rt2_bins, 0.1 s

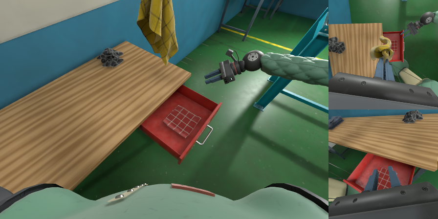R 679 -227 996, 7 82 -57, 100 -8 0, 28. L 710 45 1422, 15 -21 -97, -82 -58 0, 2. Base. Head 0 54. Camera 136 -3 1495, 58 0 -82, 0 -100 0

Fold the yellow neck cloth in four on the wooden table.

0 128 128 128 128 128 128 189 128 128 128 128 128 128 255 128 128 128 128 128
